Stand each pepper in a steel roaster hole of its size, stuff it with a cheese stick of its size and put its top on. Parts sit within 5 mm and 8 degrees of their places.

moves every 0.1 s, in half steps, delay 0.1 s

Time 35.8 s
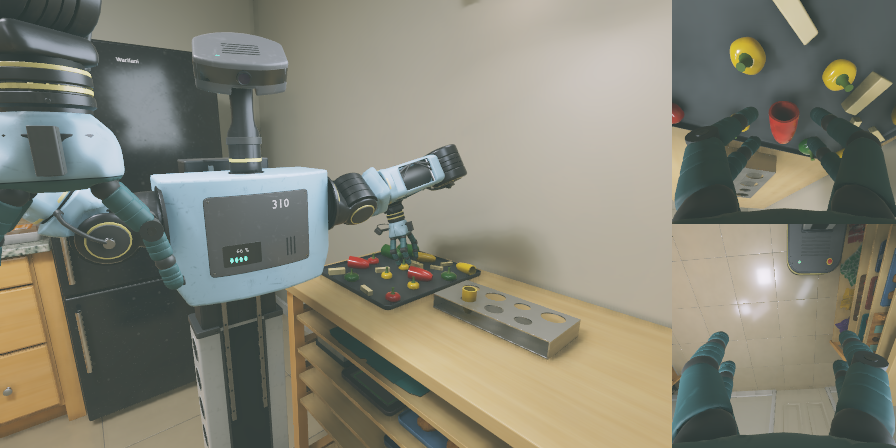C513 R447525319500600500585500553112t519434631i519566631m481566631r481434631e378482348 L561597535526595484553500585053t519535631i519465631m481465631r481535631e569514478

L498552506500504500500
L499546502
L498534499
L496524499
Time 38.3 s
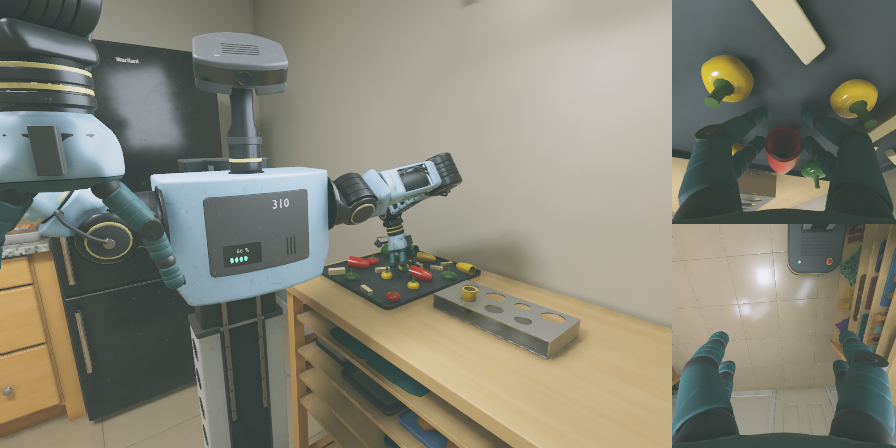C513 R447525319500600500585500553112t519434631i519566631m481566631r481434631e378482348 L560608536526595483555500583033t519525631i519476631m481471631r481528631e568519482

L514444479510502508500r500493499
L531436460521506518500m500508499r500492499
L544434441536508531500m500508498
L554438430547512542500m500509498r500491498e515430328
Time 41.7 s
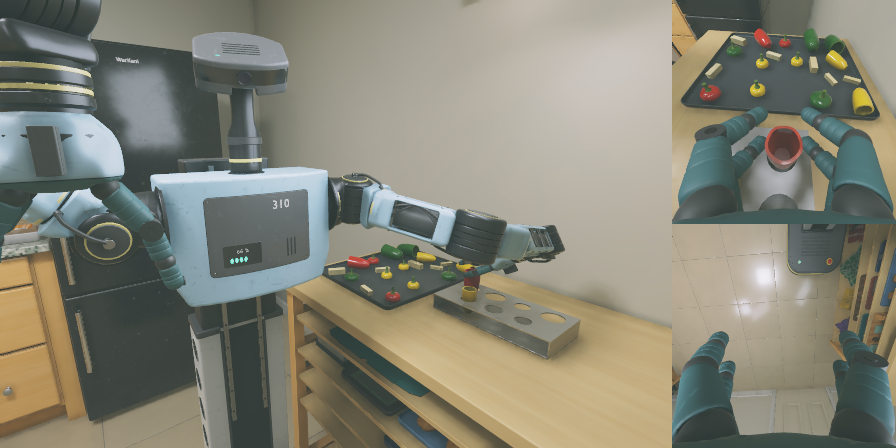C513 R447525318500600500585500553112t519434631i519566631m481566631r481434631e377482349 L598588491449553568579497562034t519525631i519475631m481473631r481527631e565542411

L499516502t500507500i500493500m500513496r500488496
L499510502t500509500i500491500m500510497r500492497
Lm500508497r500493497
Lm500507497r500494498
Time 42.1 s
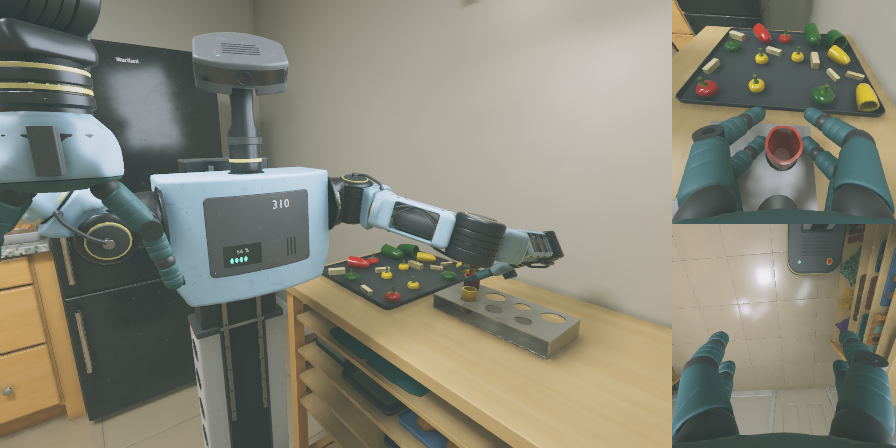C513 R447525318500600500585500553112t519434631i519566631m481566631r481434631e377482349 L598591491449553568579497562043t519530631i519471631m481473631r481527631e565544412

Lm500506498r500495499
L499502502m500505498r500496499
Lm500504499r500497499
Lm500503499r500498499
Lm500502500r500499500
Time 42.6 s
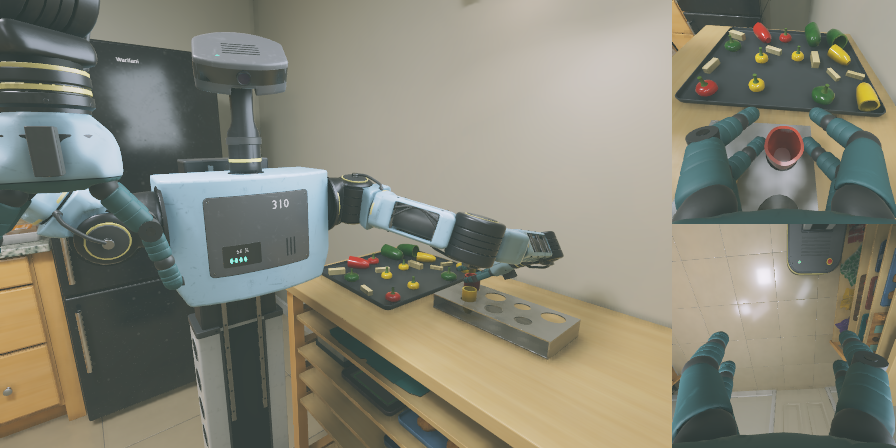C513 R447525318500600500585500553112t519434631i519566631m481566631r481434631e377482349 L598591491449553568579497562051t519534631i519467631m481472630r481528630e565544412

Lm500501500r500500501
Lm500499501r500501501
Lm500498501r500501501
Lm500497501r500502500
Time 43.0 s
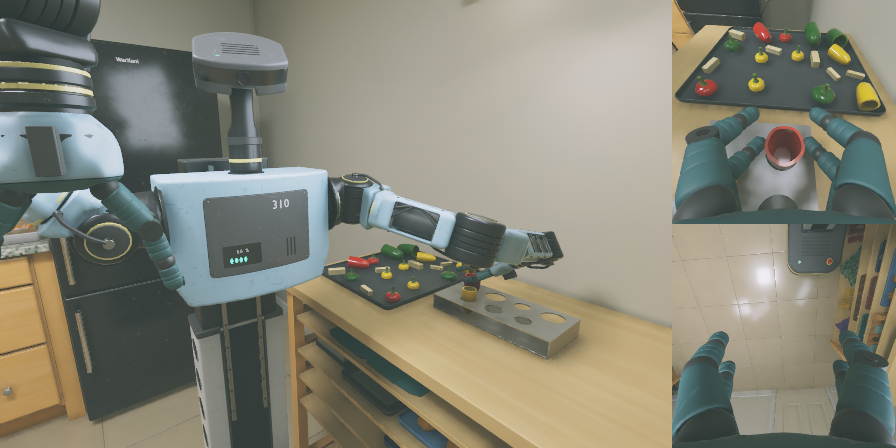C513 R447525318500600500585500553112t519434631i519566631m481566631r481434631e377482349 L598592491449553568579497562051t519534631i519467631m481472630r481530631e565544412

Lm500496500r500503500
Lm500496500r500503500
Lr500503500
hold
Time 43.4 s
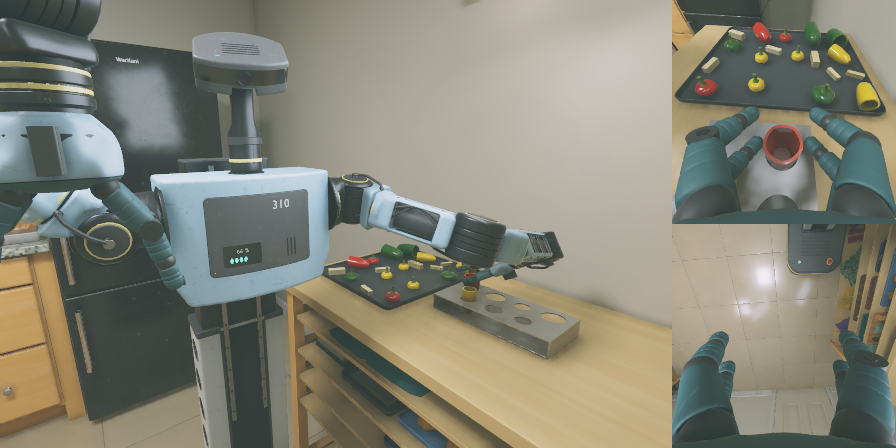C513 R447525319500600500585500553112t519434631i519566631m481566631r481434631e377482349 L598592491449553568579497562051t519534631i519467631m481468631r481532631e565544412

L497498501
L497488501
L497478501
L501468509
L505468521i500501500r500499500
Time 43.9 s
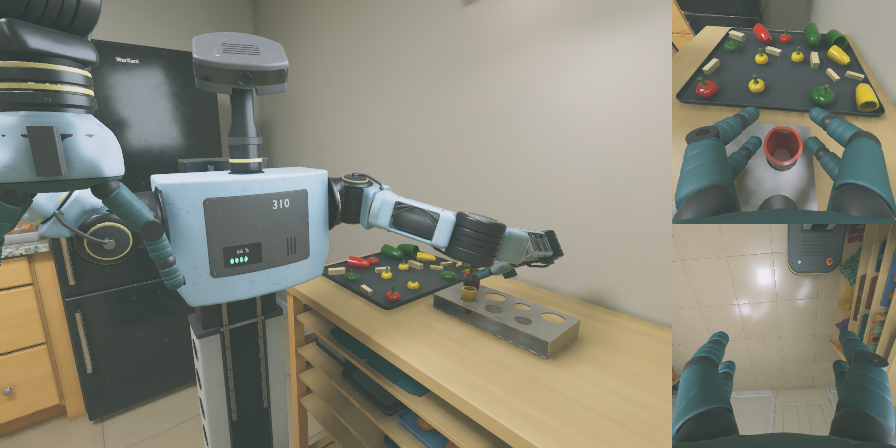C513 R447525319500600500585500553112t519434631i519566631m481566631r481434631e377482349 L598590491449553568579498562051t519534631i519467631m481467631r481534631e565543411

L513472547503502499500t500496500i500506500m500506500r500494500
L524480572503506497500t500498500i500502500m500502500r500498500
L531488600505510493500t500496500i500505500m500505500r500495500
L538494617506514489500t500500501i500499500m500499500r500501500
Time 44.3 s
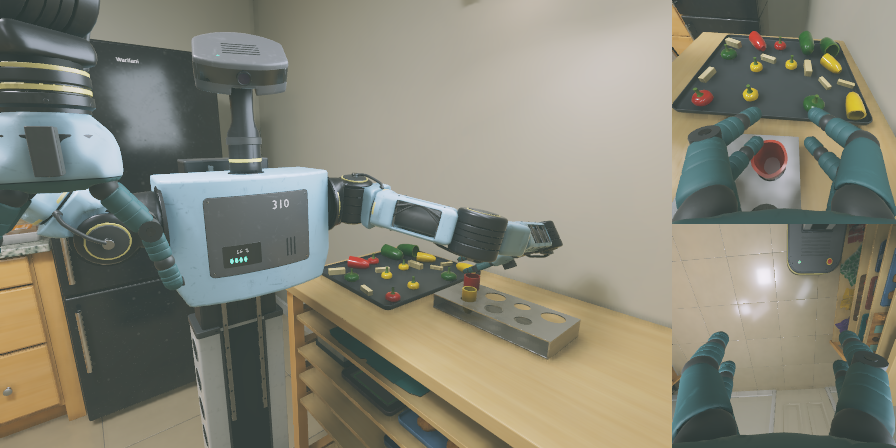C513 R447525318500600500585500553112t519434631i519566631m481566631r481434631e377482349 L600585497450553569579497561046t519532631i519469631m481469631r481531631e567542415

L540500628506516489500
L541504631508518488500t500501500
L541506631508518490500
L541510626508518488500
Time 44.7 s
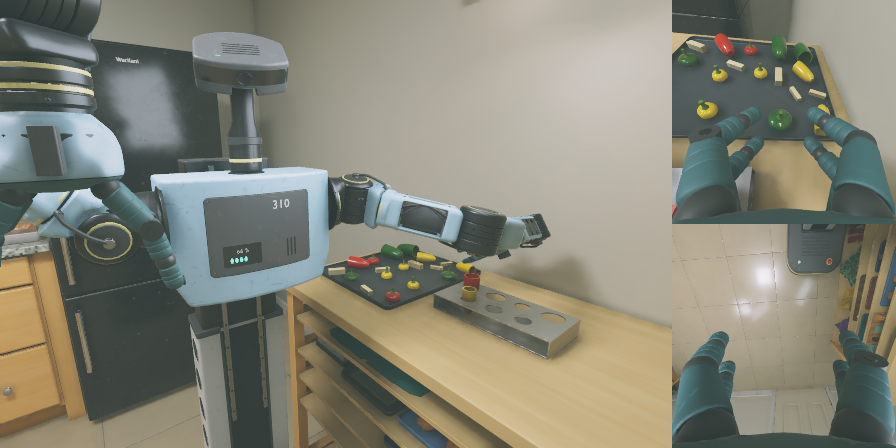C513 R447525319500600500585500553112t519434631i519566631m481566631r481434631e377482349 L607585518458553574583491554046t519532631i519469631m481469631r481531631e573543428

L537516612506514489500
L531522593505512491500
L520524564
L510526537
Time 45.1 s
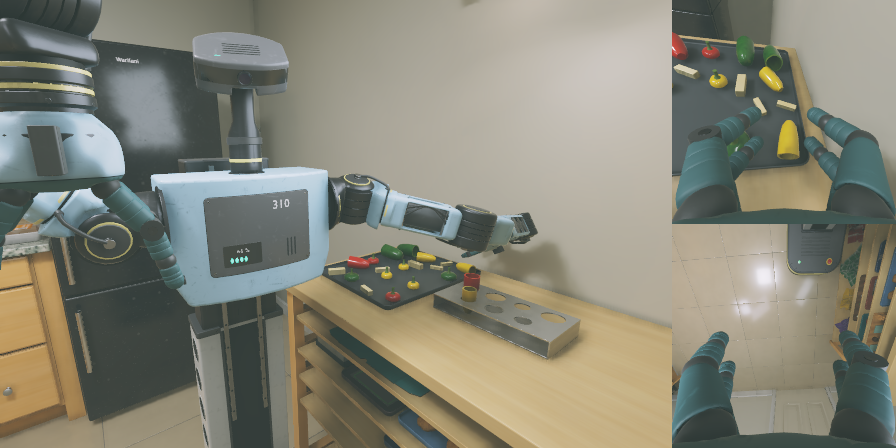C513 R447525319500600500585500553112t519434631i519566631m481566631r481434631e377482349 L614588538467552579587484547047t519532631i519469631m481469631r481532631e575546445

L503520516
hold
hold
hold
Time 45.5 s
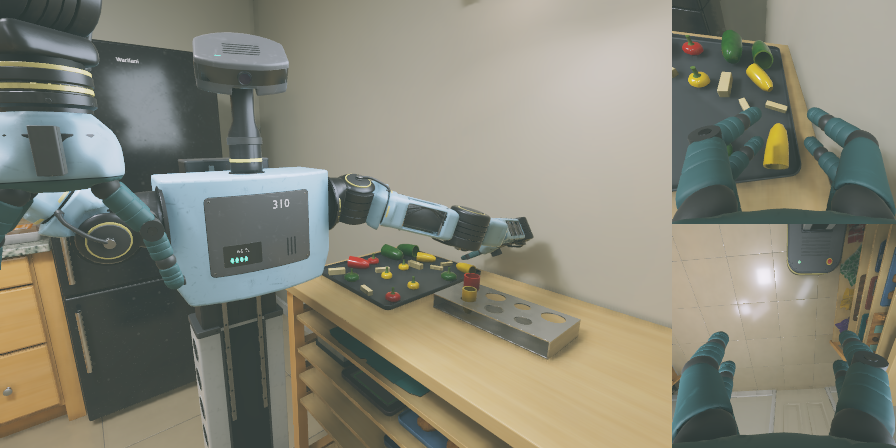C513 R447525319500600500585500553112t519434631i519566631m481566631r481434631e377482348 L616592542469551580588483545047t519532631i519469631m481469631r481532631e575548451

L499506496
L499516491500502500500
L500534487500504500500
L499548489
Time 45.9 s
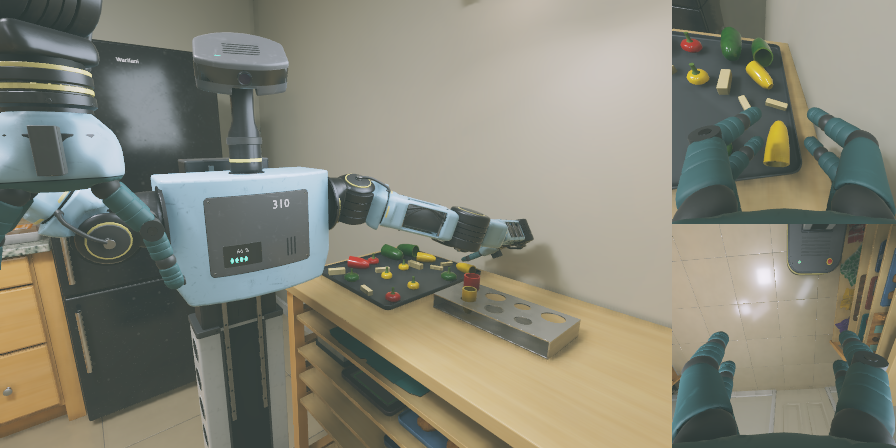C513 R447525319500600500585500553112t519434631i519566631m481566631r481434631e377482348 L616593541469551580588483545047t519532631i519469631m481469631r481532631e575548450

L500552494
L499550497
L497538501
L497526501
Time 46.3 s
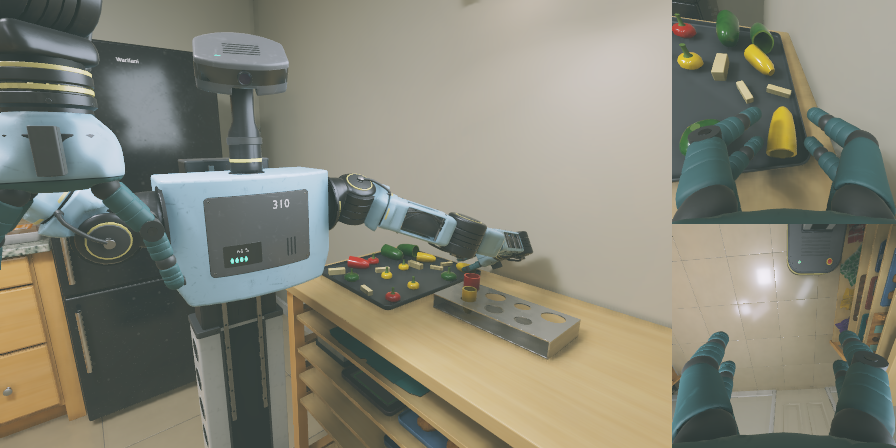C513 R447525319500600500585500553112t519434631i519566631m481566631r481434631e377482349 L616602540470551581588483544047t519532631i519469631m481469631r481532631e574553452

hold
L498504499
hold
Lt500494500i500505500m500506500r500495500
Lt500490500m500510500
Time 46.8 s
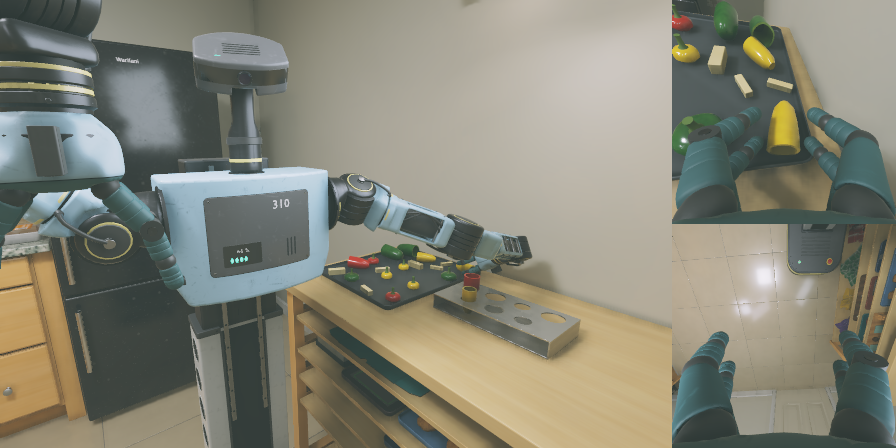C513 R447525319500600500585500553112t519434631i519566631m481566631r481434631e377482348 L616605540470551581588483544047t519532631i519469631m481469631r481532631e573554454

Lt500495500i500505500m500505500
Lt500495500i500505500m500505500r500495500
Li500505500m500503500r500495500
Lr500495500
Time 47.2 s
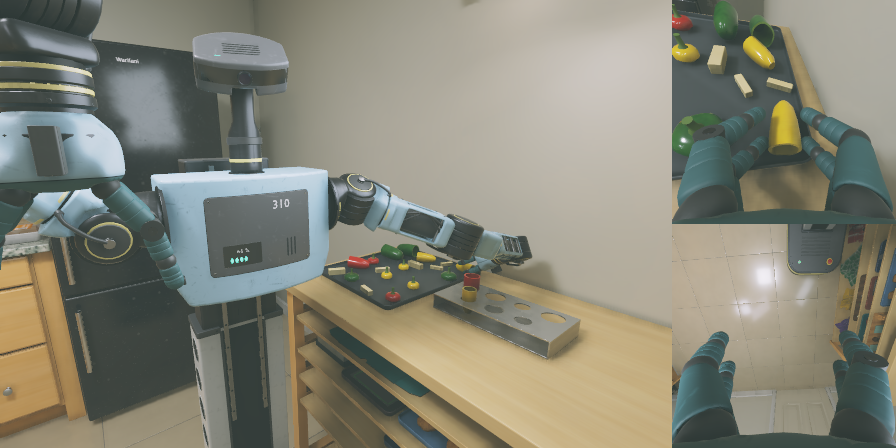C513 R447525319500600500585500553112t519434631i519566631m481566631r481434631e377482348 L616605540470551580588483544034t519524631i519474631m481475631r481527631e573554454

Li500503499m500504499r500496499
Lt500497499i500505498m500507498r500494498
hold
Li500503499
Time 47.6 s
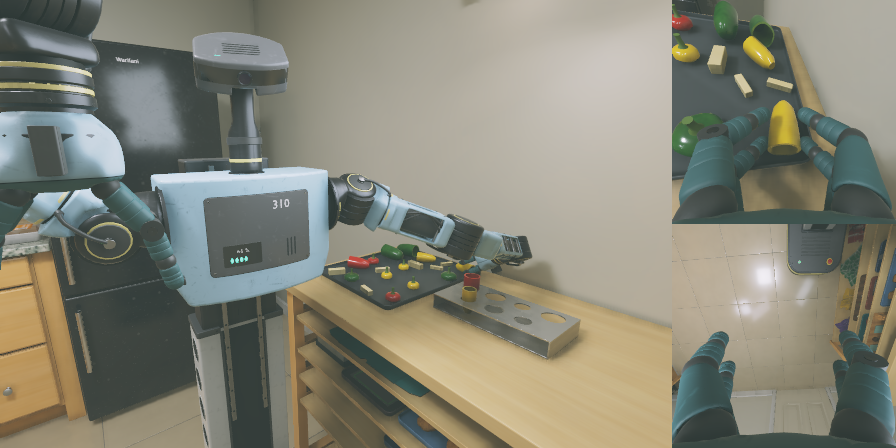C513 R447525319500600500585500553112t519434631i519566631m481566631r481434631e377482348 L616605540470551580588483544025t519521631i519479630m481476631r481525631e573554454

hold
hold
L497488501
L497474501
L498452499
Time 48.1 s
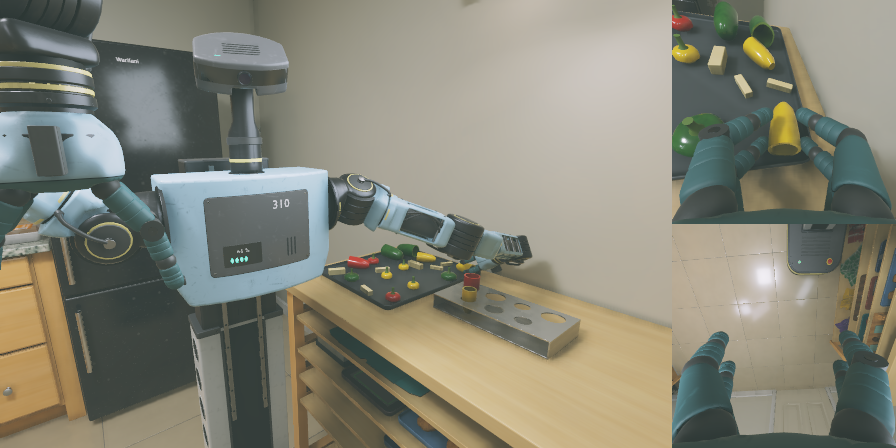C513 R447525319500600500585500553112t519434631i519566631m481566631r481434631e377482348 L616604540470551580588483544022t519520630i519481629m481476631r481525631e573554454

L497436497499502497500
L496428482495502496500
L496428463489500494500
L498434432473500486500
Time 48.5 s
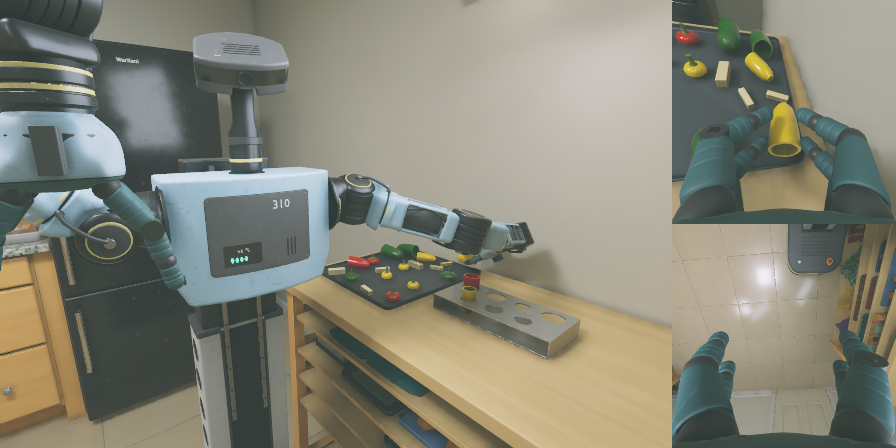C513 R447525319500600500585500553112t519434631i519566631m481566631r481434631e377482348 L616594539472553580588483543022t519520630i519481629m481476631r481525631e575549448

L498444408459498477500
L496456389445498470500
L494468382437498468500
L496478378433498468500
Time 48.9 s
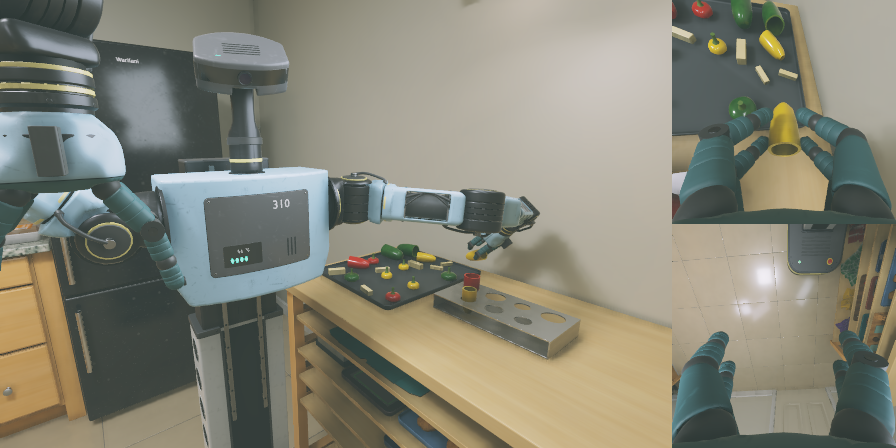C513 R447525318500600500585500553112t519434631i519566631m481566631r481434631e377482349 L617586522480574564586482548022t519520630i519481629m481476631r481525631e576534434

L496484376433496468500
L499486375433496468500e471384486
L500488373431496468500
L500490371430498469500
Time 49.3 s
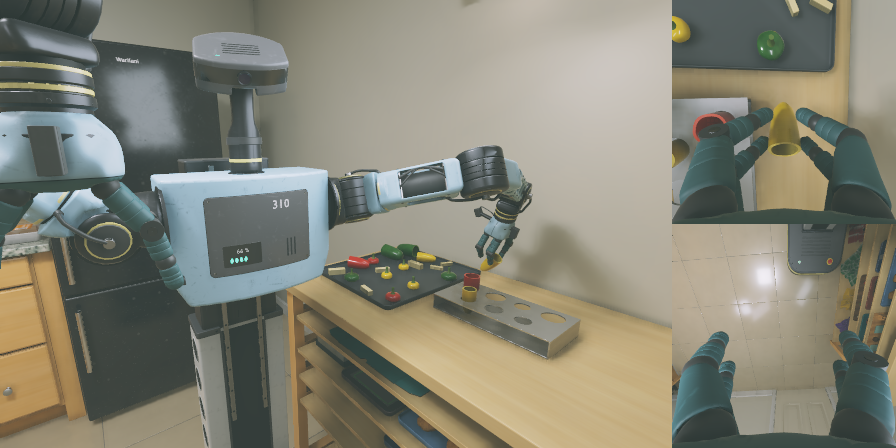C513 R447525319500600500585500553112t519434631i519566631m481566631r481434631e377482349 L617583500496595530582486555022t519520630i519481629m481476631r481525631e572514428

L498492370430498469500
L500494371433498473500
L501498375439498475500
L502504391453498482500
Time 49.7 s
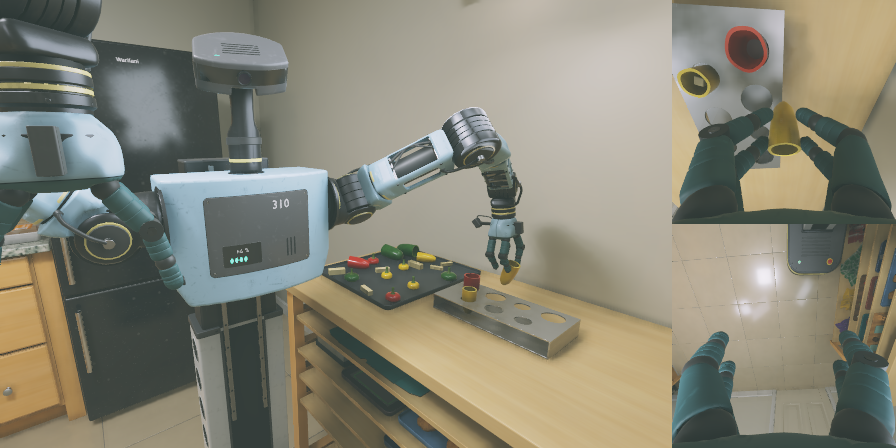C513 R447525319500600500585500553112t519434631i519566631m481566631r481434631e377482349 L617582478514599491579494561022t519520630i519481629m481476631r481525631e566497429

L502512410469498487500
L502518439
L499522466492500497500
L499516485
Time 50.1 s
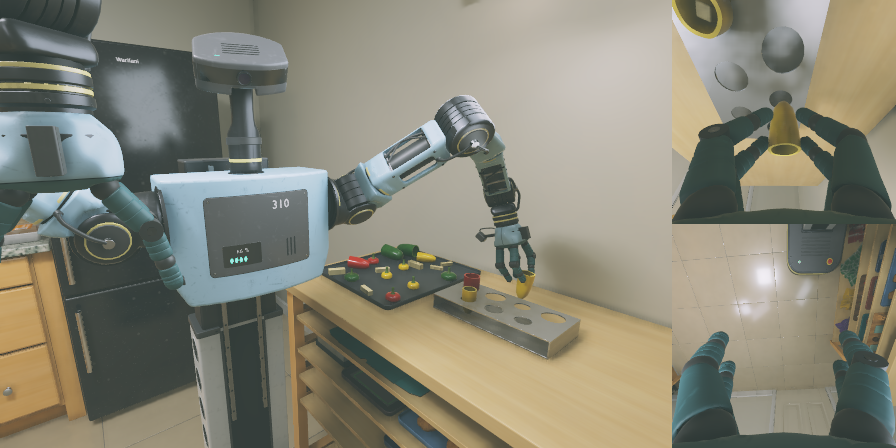C513 R447525318500600500585500553112t519434631i519566631m481566631r481434631e377482349 L618584463521594474578499562022t519520630i519481629m481476631r481525631e562491430

hold
hold
hold
hold
L497504503497500497500
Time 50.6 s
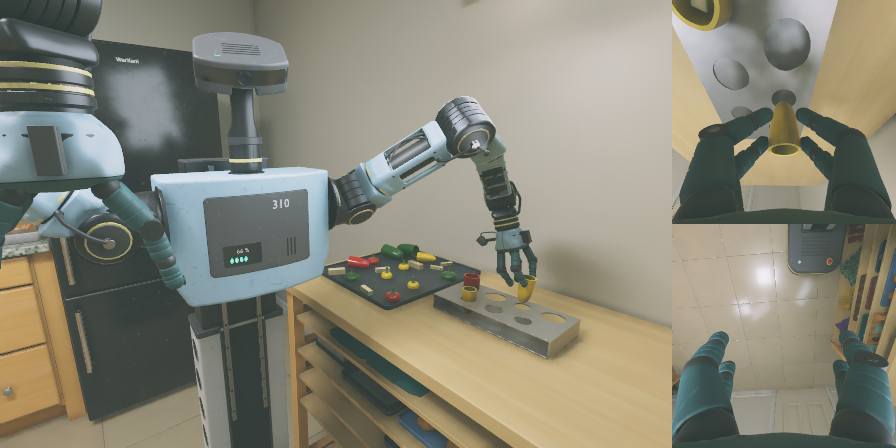C513 R447525319500600500585500553112t519434631i519566631m481566631r481434631e377482349 L618586462521594474579499562022t519520630i519481629m481476631r481525631e563492430

L496508505494500494500
L494512506491500490500
L491514507489500488500
L492520506491500489500
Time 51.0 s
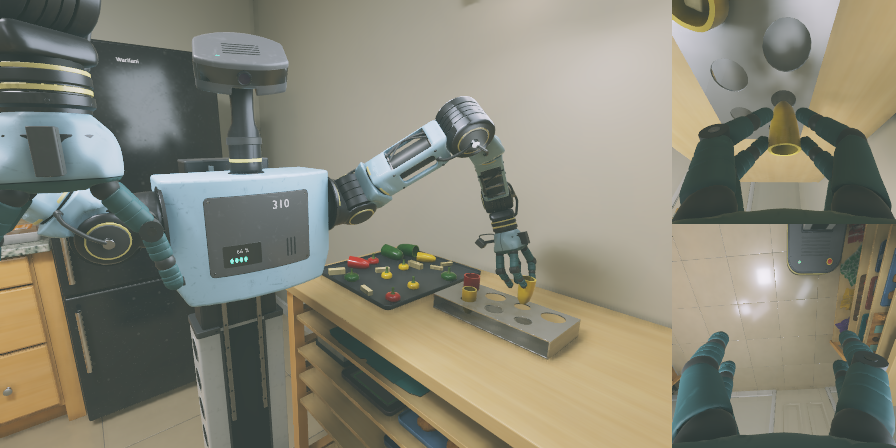C513 R447525318500600500585500553112t519434631i519566631m481566631r481434631e377482349 L618587462524593471579499562022t519520630i519481629m481476631r481525631e563491432

L494524504
L497530503
L497532501
L497532501
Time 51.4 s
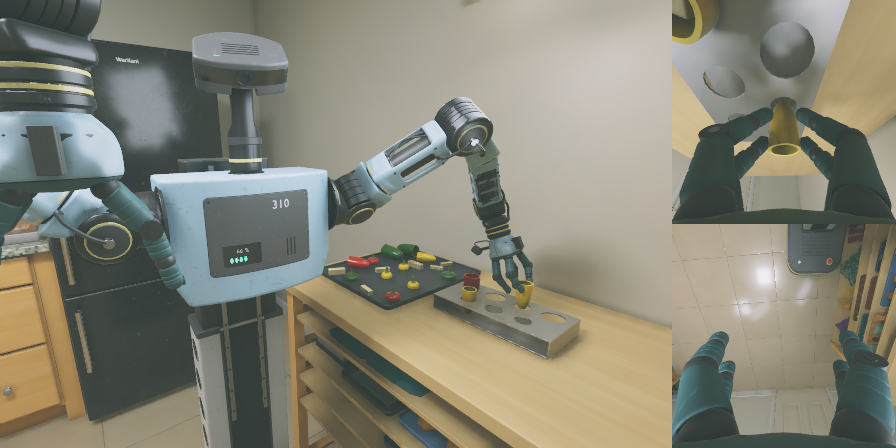C513 R447525319500600500585500553112t519434631i519566631m481566631r481434631e377482349 L617591463529590467579498562022t519520630i519481629m481476631r481525631e564492436

L497528501
L497524501
L497518501
L497510501t500503500i500497500m500503499r500497499
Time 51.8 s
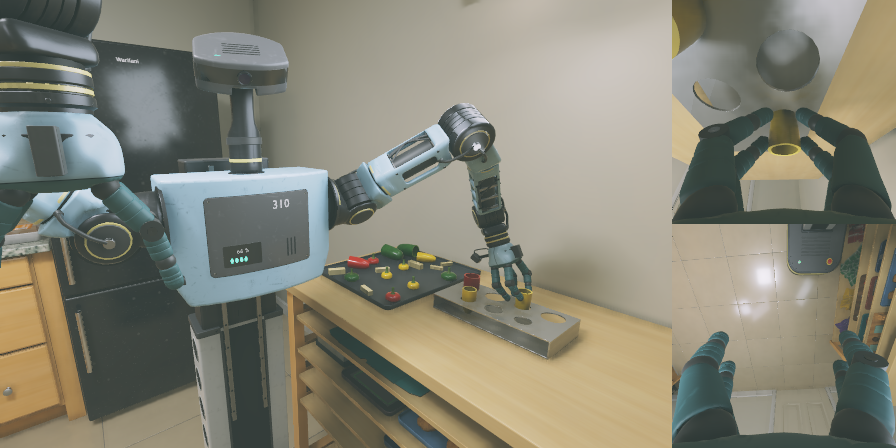C513 R447525319500600500585500553112t519434631i519566631m481566631r481434631e377482349 L618597463528590467579498562022t519520630i519481629m481476631r481525631e566494438

Lt500507501i500492501m500497500r500502500
Lt500510501i500489501m500493500r500505500
Lt500508501i500490502r500505501
Li500491501m500495500
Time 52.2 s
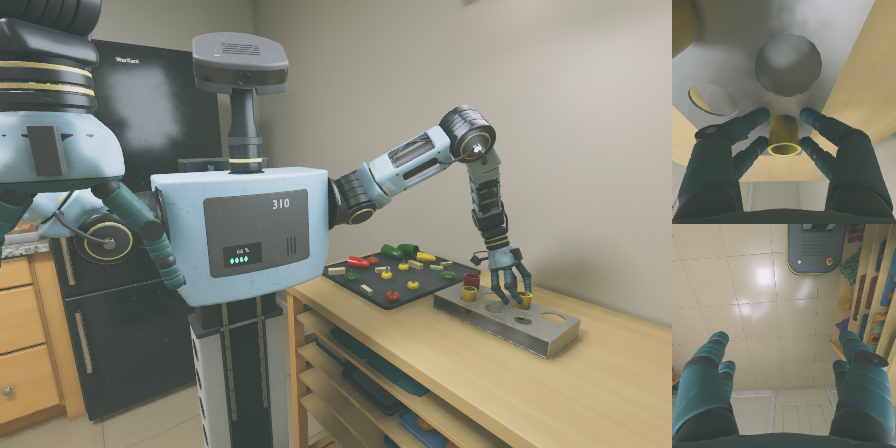C513 R447525319500600500585500553112t519434631i519566631m481566631r481434631e377482349 L618598463529590467579497562033t519525631i519476630m481474631r481527631e567495439

Lt500502500i500493501r500502500
Li500494501r500501500
Li500495501
hold
hold
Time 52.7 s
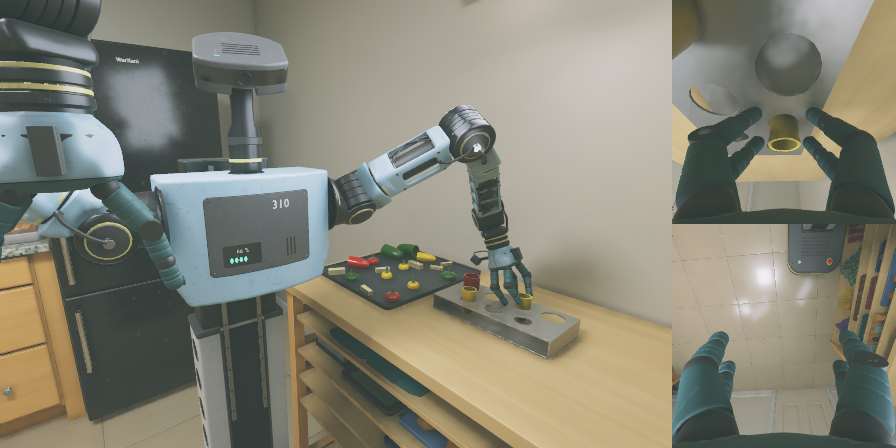C513 R447525319500600500585500553112t519434631i519566631m481566631r481434631e377482349 L617598463528590467579498562045t519530631i519469631m481469631r481530631e567495439

L498488499
L497476501
L493458508i500500501
L483448518499498502500t500495500i500506500m500504501r500495500
L465448539497494508500i500512499m500504500
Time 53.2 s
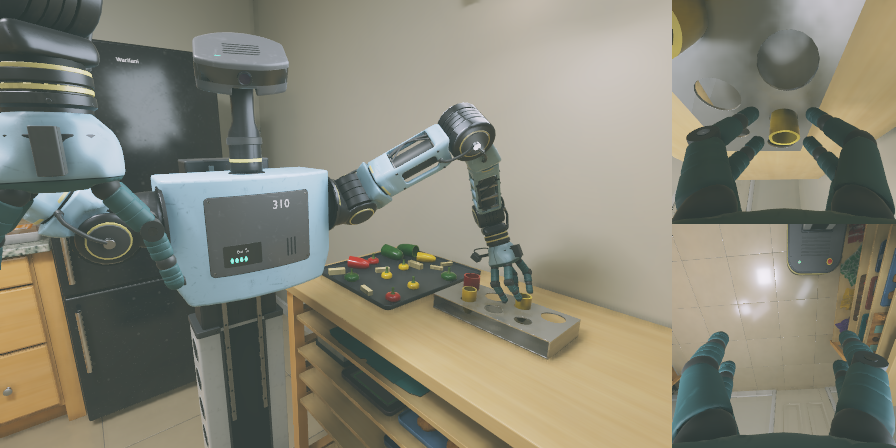C513 R447525319500600500585500553112t519434631i519566631m481566631r481434631e377482349 L617595463528590468579498562048t519530631i519466632m481469631r481530631e566493438

L447458560499490516500t500495500i500511499m500505500r500495500
L431472582498484531500t500495500i500506499m500505500r500495500
L423484594498476542500t500495500i500504500m500505500r500495500
L417494600501470551500t500497500m500505500
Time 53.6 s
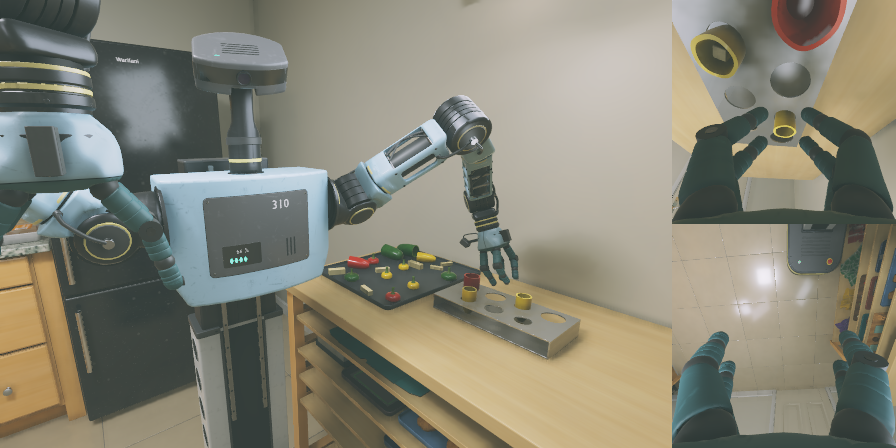C513 R447525318500600500585500553112t519434631i519566631m481566631r481434631e377482349 L610587471523592468575504566032t519525631i519476631m481474631r481525631e564491438

L413500603504466556500t500497499i500506499m500504499r500495499
L411500605507464560500t500499500i500501500m500501500r500499500
L411500605509464560500m500501500
L413500605511464559500t500501500
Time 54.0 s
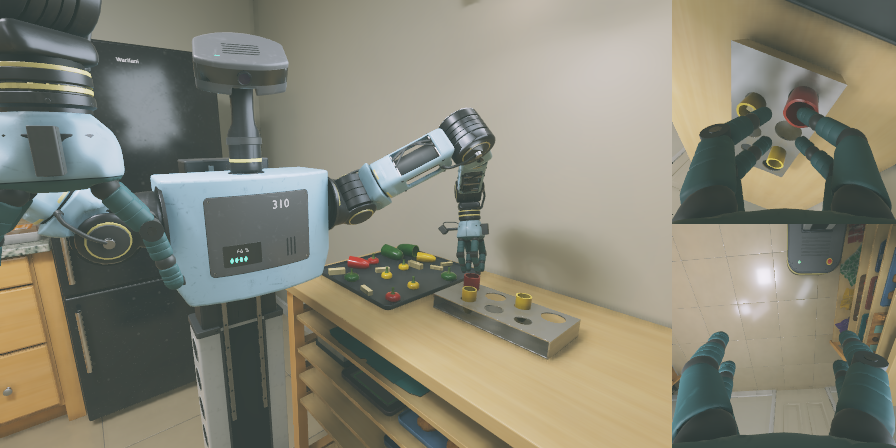C513 R447525319500600500585500553112t519434631i519566631m481566631r481434631e377482348 L595586488499596471557525578024t519521631i519480631m481478631r481521631e569497443

L413502605516464558500
L415502606518464559500
L415502606522464558500
L415502606524466559500
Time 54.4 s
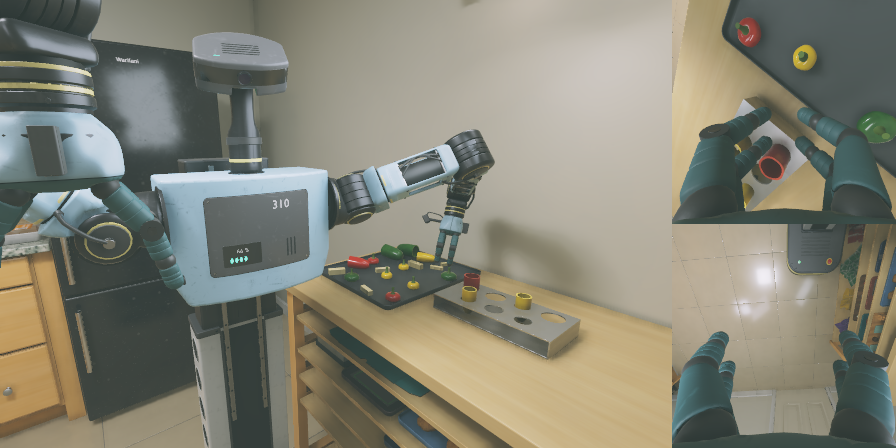C513 R447525319500600500585500553112t519434631i519566631m481566631r481434631e377482348 L580587506472593475528533590026t519521631i519479631m481479631r481521631e574508453

L415504606528468559500
L415504606531470557500
L416506607533470556500
L416510607532474549500
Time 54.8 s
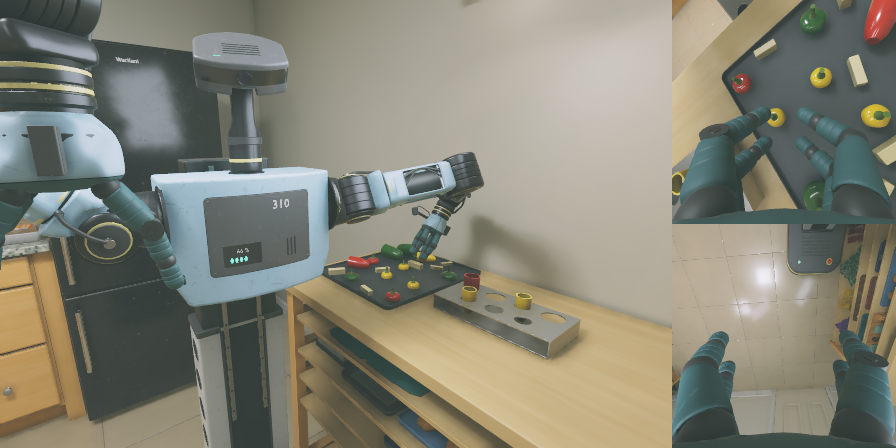C513 R447525319500600500585500553112t519434631i519566631m481566631r481434631e377482348 L565587524446581480499524597026t519522631i519479631m481479631r481521631e575520466

L418514603529480544500
L427522589521486531500
L441526573514492520500
L460530548
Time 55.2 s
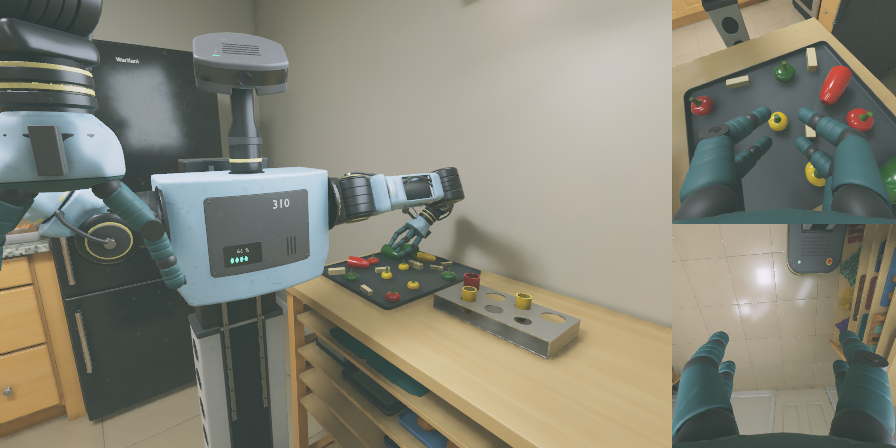C513 R447525319500600500585500553112t519434631i519566631m481566631r481434631e378482348 L551589542428567483481505598026t519522631i519479631m481479631r481521631e569529482

L478530526505500504500
L490520509
L497510503
hold
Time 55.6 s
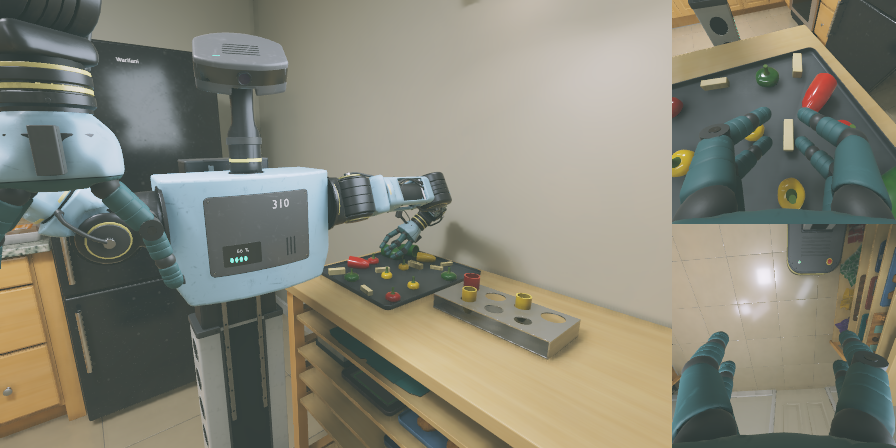C513 R447525319500600500585500553112t519434631i519566631m481566631r481434631e377482348 L546594548425564484479500598026t519522631i519479631m481479631r481521631e565532489

hold
hold
L495508502
L494518506
L493536508
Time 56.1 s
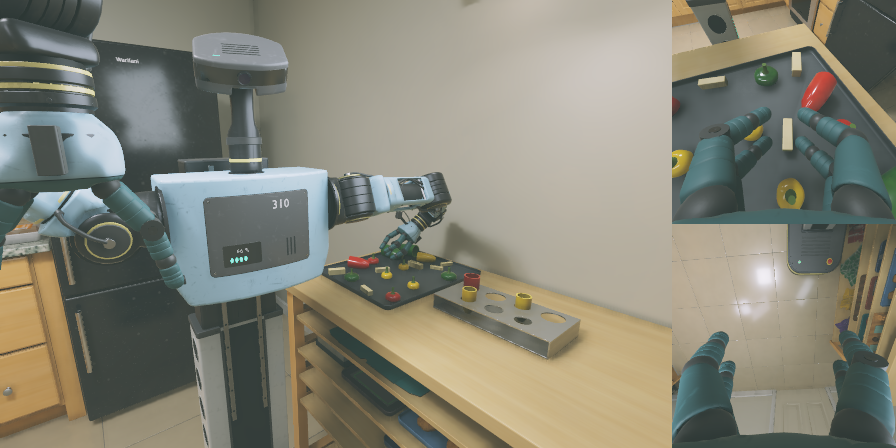C513 R447525319500600500585500553112t519434631i519566631m481566631r481434631e378482348 L546594549425564485480500598026t519522631i519479631m481479631r481521631e564533489

L493548508499502497500
L494552504
L495548502
L497536501
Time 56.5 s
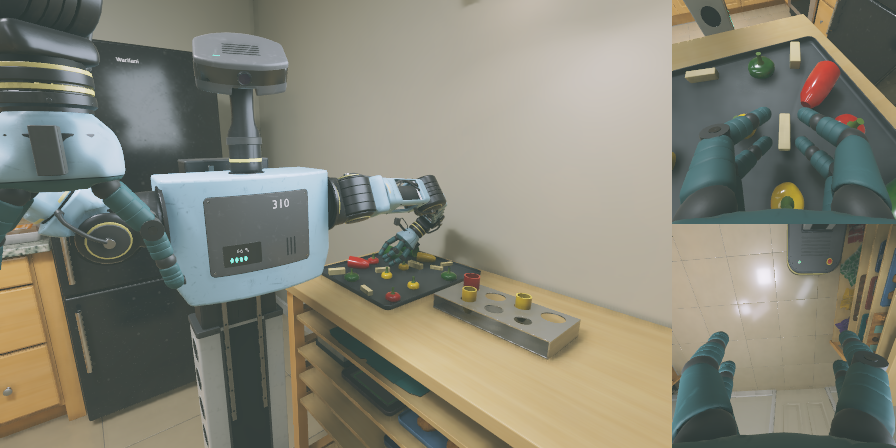C513 R447525319500600500585500553112t519434631i519566631m481566631r481434631e378482348 L545602550425564485480500598026t519522631i519479631m481479631r481521631e561536493

L498526499
L498514499
hold
hold
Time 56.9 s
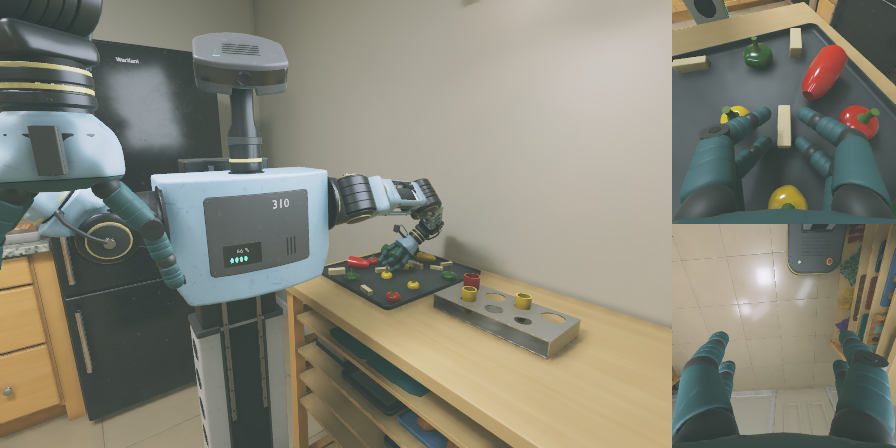C513 R447525319500600500585500553112t519434631i519566631m481566631r481434631e378482348 L545607550425565485480501598026t519522631i519479631m481479631r481521631e559538495

Lt500496500i500505500m500504500r500495500
hold
Li500505500m500504500
Lt500496500i500505500m500504500r500495500
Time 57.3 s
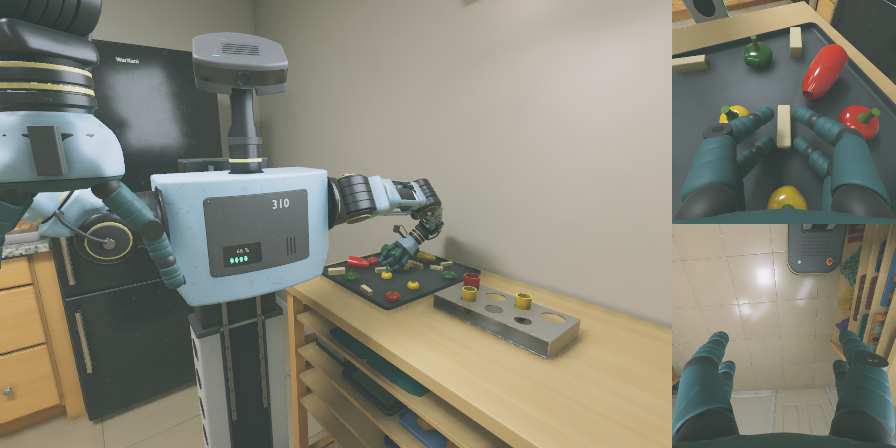C513 R447525319500600500585500553112t519434631i519566631m481566631r481434631e378482348 L545607550425565485480500598020t519518631i519483631m481482631r481518631e559538495

Lt500496500m500504500r500495500
Lt500496500m500504500r500496500
Lt500499500i500504499m500503499r500496499
Lt500498499i500506498m500506498r500493497
hold
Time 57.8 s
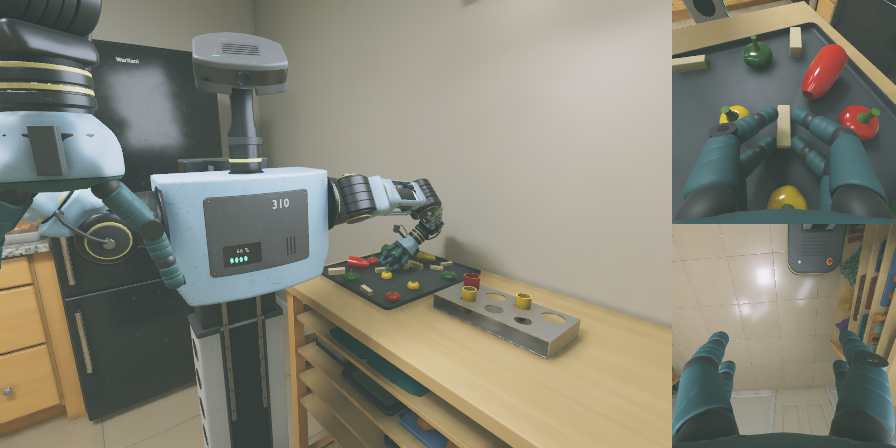C513 R447525319500600500585500553112t519434631i519566631m481566631r481434631e378482348 L545607550425565485480500598011t519514631i519487631m481485631r481515632e559538495

Lt500497499i500505498m500507498r500492497
L498500499
hold
hold
L498488499
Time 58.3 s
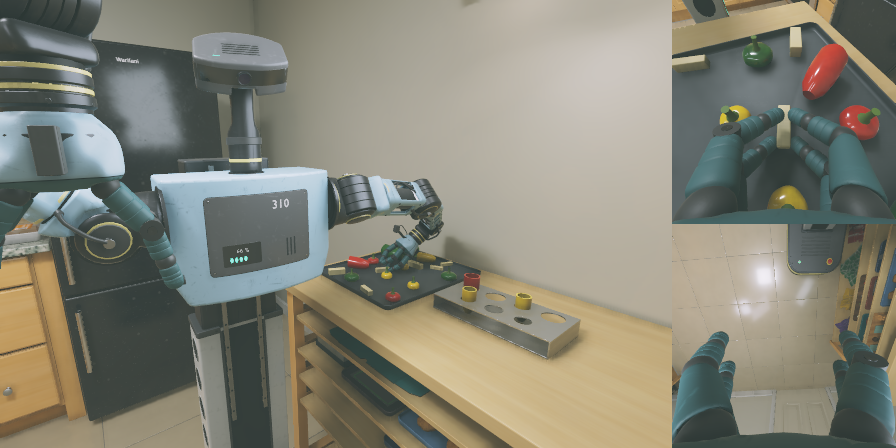C513 R447525319500600500585500553112t519434631i519566631m481566631r481434631e378482348 L545607550425565485480500598002t519511630i519493629m481486631r481514631e559538495

L501476498
L505458491501500498500
L513446481500500494500
L529438459496504482500
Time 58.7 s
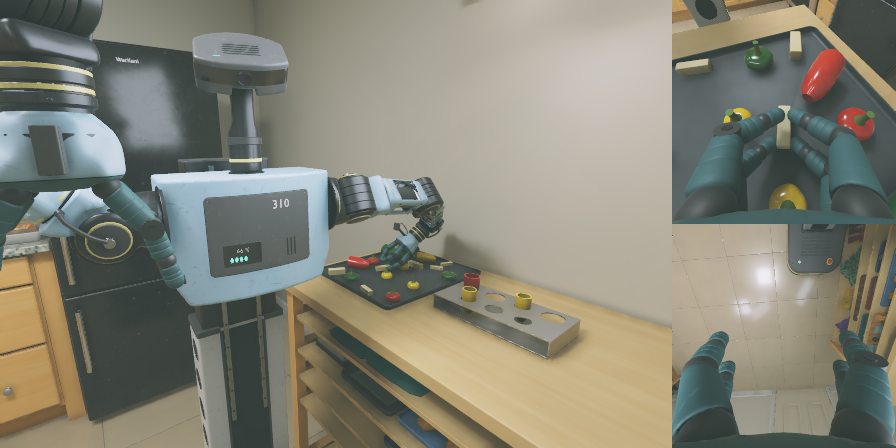C513 R447525319500600500585500553112t519434631i519566631m481566631r481434631e378482348 L546604550426565485480501598002t519511629i519493629m481486631r481514631e561536493

L547438438490508467500
L559444421487512453500
L564452412485514440500
L565458410485518433500
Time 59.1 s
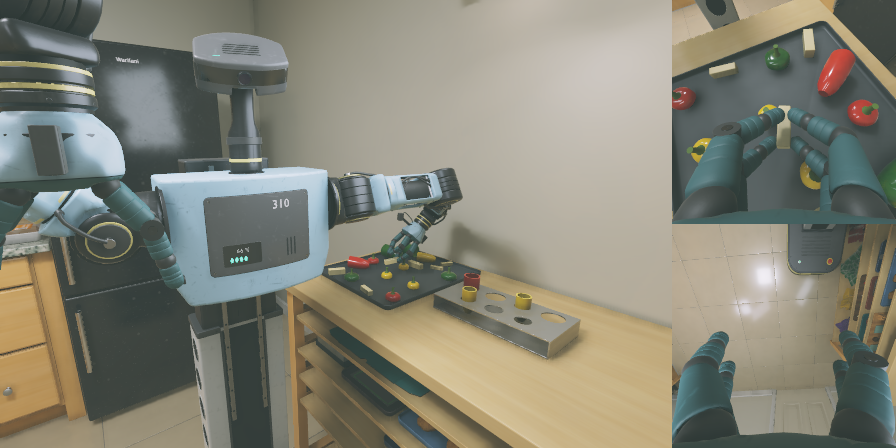C513 R447525319500600500585500553112t519434631i519566631m481566631r481434631e377482348 L553594541437576485485507599002t519511629i519493629m481486631r481514631e571528479

L568462409486520430500
L569464410488520430500
L569466410490520431500
L569466410493522430500
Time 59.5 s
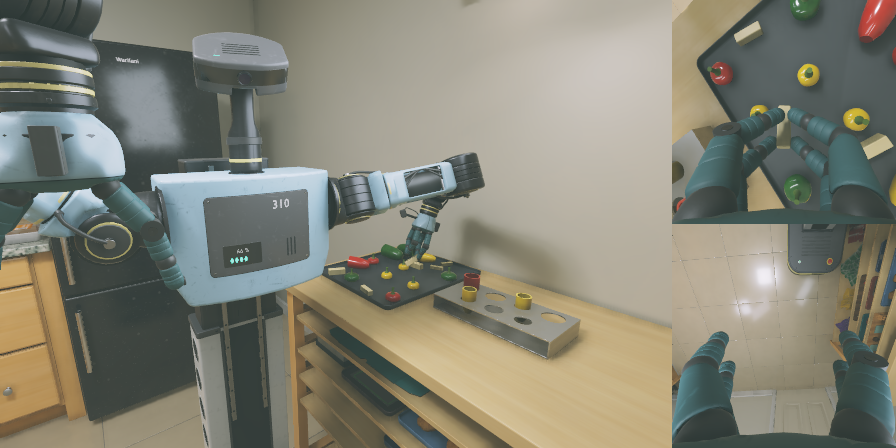C513 R447525319500600500585500553112t519434631i519566631m481566631r481434631e378482348 L565588525469594484501517598002t519511629i519493629m481486631r481514631e575517461

L571468410495524430500
L571470410497524429500
L574472409501522430500
L573474411501520435500
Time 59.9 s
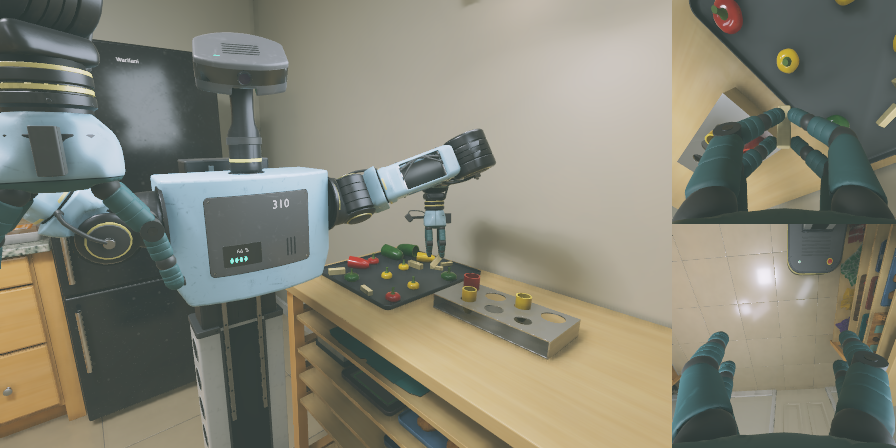C513 R447525318500600500585500553112t519434631i519566631m481566631r481434631e378482348 L579583510507598483522515596002t519511629i519493629m481486631r481514631e572504447

L573476413503518442500
L564486425502514458500
L551496439503508473500
L533510461500504487500
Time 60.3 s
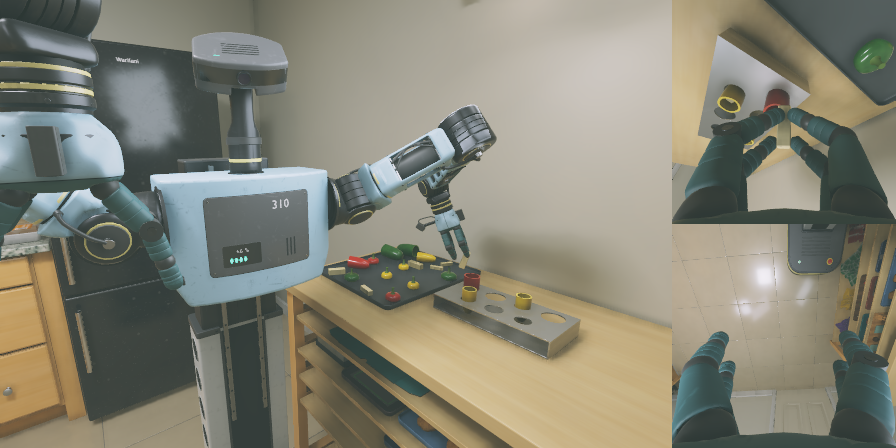C513 R447525318500600500585500553112t519434631i519566631m481566631r481434631e377482349 L592579495539591483536503593002t519511629i519493629m481486631r481514631e566494437

L518516479
L507514492
hold
hold
